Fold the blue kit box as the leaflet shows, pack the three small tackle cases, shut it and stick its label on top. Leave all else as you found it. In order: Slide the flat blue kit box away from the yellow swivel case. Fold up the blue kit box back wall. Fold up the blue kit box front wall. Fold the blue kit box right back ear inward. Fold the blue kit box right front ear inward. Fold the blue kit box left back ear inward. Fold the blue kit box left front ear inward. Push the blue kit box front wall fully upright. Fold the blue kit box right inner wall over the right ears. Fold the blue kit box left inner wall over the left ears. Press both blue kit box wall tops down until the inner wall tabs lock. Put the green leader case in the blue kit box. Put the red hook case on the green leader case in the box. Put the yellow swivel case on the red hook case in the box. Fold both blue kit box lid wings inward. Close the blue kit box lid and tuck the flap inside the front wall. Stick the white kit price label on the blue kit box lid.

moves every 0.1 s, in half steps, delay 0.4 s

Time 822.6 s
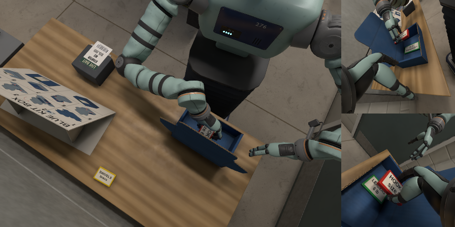C572 R539688294492599489584501446045t512513605i517570605m504571605e469675351 L586681274499600500600501504081t512511603i517415605m503410605e667667303

hold
R499514502
R495544504t503519496
R495566504e512544538
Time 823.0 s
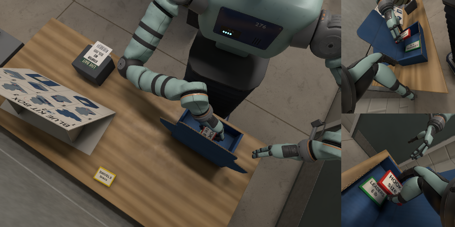C572 R539688294493599488584500445045t512513605i517570605m504571605e470675350 L587681274500600500600500505081t512511603i517414605m503410605e669666304

R495576504e519548542
R498562503e516536533
R501534503
R499516502
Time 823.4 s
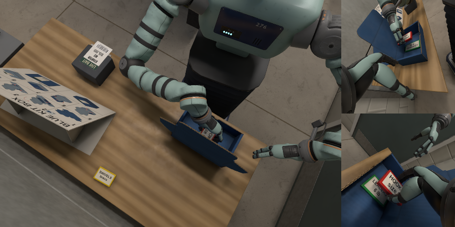C572 R539697293493599488584500445045t513513605i517570605m504571605e472681355 L587681274500600500600500505081t512511603i517414605m503410605e669666304

R499510502
R499506502
R498502503
Rt500519496m500493498
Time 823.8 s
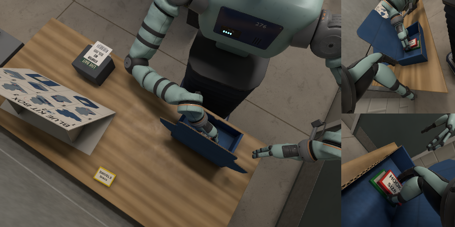C572 R539706294493599488584500445045t514513605i517571605m504571605e474686359 L587681274500600500600500505081t512511603i518414605m503410605e669666304

hold
hold
R499494502t500510499i500494500m500496500
Rt501500500i500500501m500500501
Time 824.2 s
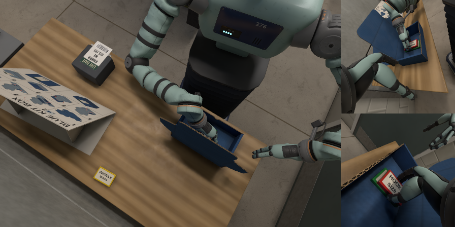C572 R539708294493599488584500445045t514513605i517571605m504571605e474687360 L587681274500600500600500505081t512511603i518414605m503410605e669666304

R501494503t500499500i500501500m500501500
R501488503t500499500i500501500m500501500
R499456502t500498500i500502500m500502500
R498426503t500498500i500503500m500503500
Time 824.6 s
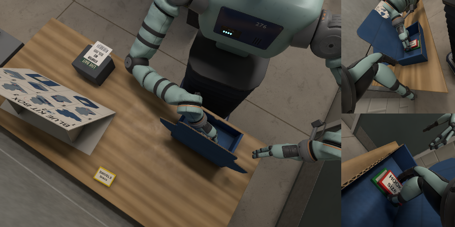C572 R539708294493599488584500445046t513513605i517571606m504571605e474687360 L587681274500600500600500505081t512511603i518414605m503410605e669666304

R493416508t500489500i500508500m500508500
R483424513t500485500i500512500m500513500e476460478
R455450529501502498500t499482499i500515497m500516499e460476513
R426476546504504498500t499487498m500511499e441488551
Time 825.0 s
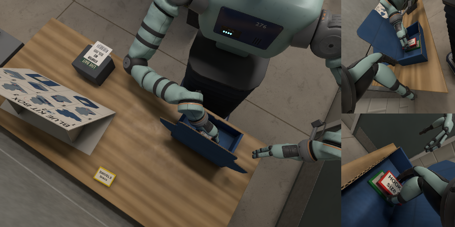C572 R539699294492599488584500445051t514510605i517574606m504574605e472682356 L587681274500600500600500505081t512511603i518413605m503410605e669666304

R407490559504504498500i500504499m500504500e433492577
R401496564504504498500e433488593
R398498565505504499500e439484603
R399498563505506499500e447480608
